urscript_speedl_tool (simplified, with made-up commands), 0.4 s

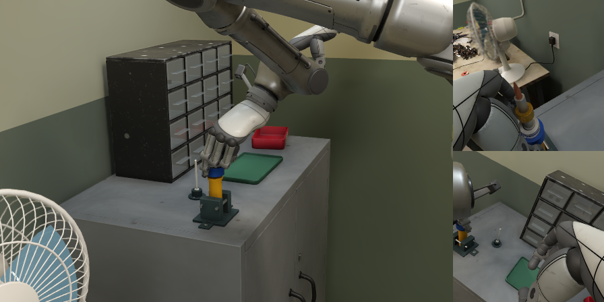R 165 227 1218, -6 97 -24, -97 0 23, 15, tips 16 28 122, 17 73 124, 6 47 80, -11 44 71. L -31 353 1033, -32 93 21, 56 0 83, 26, tips 14 -22 134, 16 -80 136, 7 -47 80, -11 -44 71. Base. Camera 1364, -1 30 95, 100 2 0

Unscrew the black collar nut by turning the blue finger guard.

right: speedl(in_tool([0.001, 0.000, 0.000, 0.00, 0.00, 0.00]), a=5)
right: rq_move(217)
right: set_thumb([0.000, 0.000, 0.000])
right: set_index([0.000, 0.000, 0.000])
right: set_middle([0.000, 0.000, 0.000])
right: set_ring([0.000, 0.000, 0.000])
left: speedl(in_tool([-0.001, 0.000, 0.001, -0.14, -0.01, 0.30]), a=5)
left: rq_move(193)
left: set_thumb([0.000, 0.000, 0.000])
left: set_index([0.000, 0.000, 0.000])
left: set_middle([0.000, 0.000, 0.000])
left: set_ring([0.000, 0.000, 0.000])
set_base([0.000, 0.000, 0.000])
